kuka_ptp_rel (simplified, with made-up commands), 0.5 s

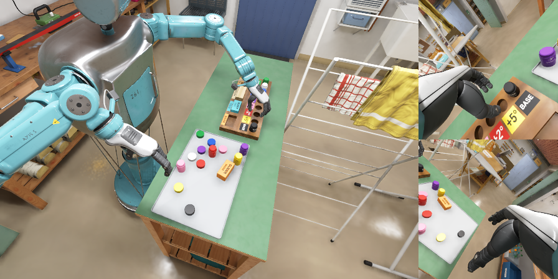R joints 111 89 -71 140 86 -87 51, 369 -330 307, 0 0 -100, 100 0 0, 96, tips 15 -12 123, 21 106 124, 4 106 125. L joints 92 43 -96 90 59 -52 49, 611 203 106, 0 -1 -100, -98 19 0, 45, tips 15 -17 124, 24 -77 126, 7 -77 125. Torso joints 301. Base. Camera 602 -576 797, -17 60 -78, 95 32 4

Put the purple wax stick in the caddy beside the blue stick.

R: PTP_REL {A1 0.04, A2 0.00, A3 0.04, A4 -0.03, A5 0.05, A6 -0.04, A7 -0.03}
L: PTP_REL {A1 -0.54, A2 -17.56, A3 0.58, A4 -5.04, A5 -5.35, A6 -7.95, A7 11.86}
L: GRIP(45.3)
